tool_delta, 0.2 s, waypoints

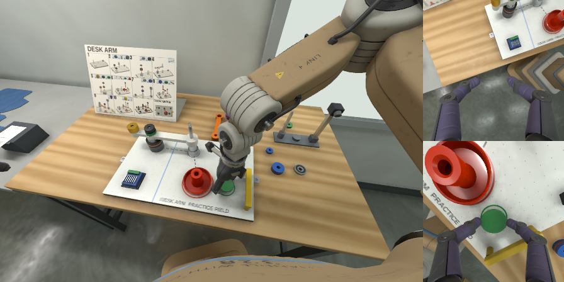R 48 457 222, -3 100 4, 70 0 71, 44, tips 0 -30 146, 0 31 146. L -420 245 168, 14 95 27, 89 0 -45, 50, tips 0 34 146, 0 -33 147. Base. Head -13 49. Camera 1322, 0 75 66, 100 0 0

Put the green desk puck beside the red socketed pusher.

R498501506501516500485t500511498i500485496 L500501500500500500499t500501500i500500500 B500500500
